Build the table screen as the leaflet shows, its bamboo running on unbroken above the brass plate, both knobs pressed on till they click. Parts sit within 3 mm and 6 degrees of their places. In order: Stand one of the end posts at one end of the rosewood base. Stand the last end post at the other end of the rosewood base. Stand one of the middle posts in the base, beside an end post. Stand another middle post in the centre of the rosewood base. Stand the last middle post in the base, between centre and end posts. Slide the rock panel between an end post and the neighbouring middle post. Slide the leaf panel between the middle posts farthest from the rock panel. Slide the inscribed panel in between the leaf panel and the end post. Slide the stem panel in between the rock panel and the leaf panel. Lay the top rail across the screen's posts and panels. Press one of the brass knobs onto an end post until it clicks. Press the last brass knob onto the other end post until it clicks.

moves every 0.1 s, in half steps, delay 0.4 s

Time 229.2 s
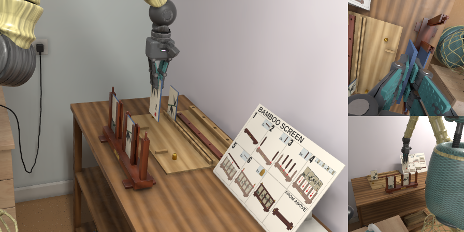C526 R499627580501600501409501459004e431474550

R490516470e507500491
R495516487e511502502
R499506498500500500500e503502503
hold
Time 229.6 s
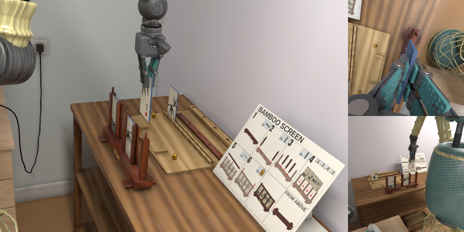C526 R492620562501600501409501459004e423467536

hold
R500506500
R502516499
R502524499
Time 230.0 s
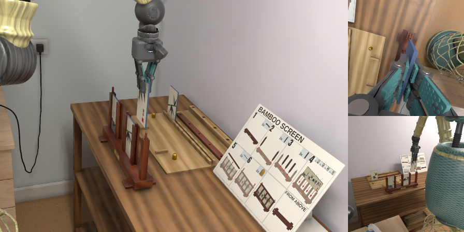C526 R490622558500600501409501459004e424467535

R500530500
R498534501
R498534501
R500532500
